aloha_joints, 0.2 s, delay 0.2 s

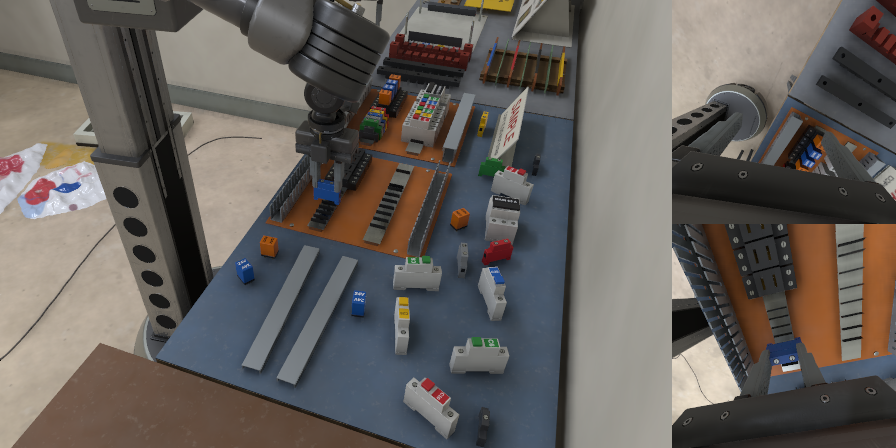R joints 73 13 -114 111 -69 -25 104, 359 -109 73, 0 0 -100, 99 -12 0, 35. L joints 98 79 -128 129 -65 -17 -126, 300 460 172, 0 0 -100, 99 14 0, 110. Torso joints 926. Base. Camera 558 -937 712, -16 73 -66, 98 22 1
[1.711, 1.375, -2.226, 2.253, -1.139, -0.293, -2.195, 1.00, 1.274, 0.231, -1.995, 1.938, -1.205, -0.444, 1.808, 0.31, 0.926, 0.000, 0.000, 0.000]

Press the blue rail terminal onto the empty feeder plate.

[1.711, 1.374, -2.226, 2.254, -1.139, -0.293, -2.193, 1.00, 1.266, 0.231, -1.996, 1.930, -1.201, -0.449, 1.806, 0.21, 0.927, 0.000, 0.000, 0.000]
